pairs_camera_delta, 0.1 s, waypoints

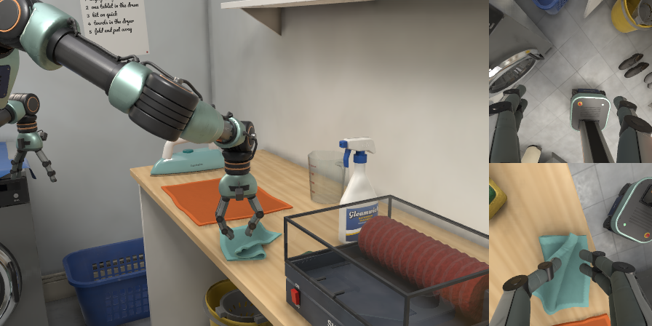R -12 163 1253, 2 96 27, -99 5 -10, 26, tips 0 -22 146, 12 21 147, -12 21 147. L -681 42 1684, 3 96 26, 94 6 -33, 126, tips 0 75 145, 12 -74 147, -12 -74 147. Camera 1352, -3 -96 -26

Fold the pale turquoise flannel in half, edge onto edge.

R: position x=+21 y=-14 z=+29 rotation rx=-0.3 ry=+5.3 rz=+1.4 thumb thumb_x=+0 thumb_y=+0 thumb_z=+0 index index_x=+0 index_y=+0 index_z=+0 middle middle_x=+0 middle_y=+0 middle_z=+0 | L: position x=+0 y=-1 z=+1 rotation rx=+0.0 ry=+0.0 rz=-0.1
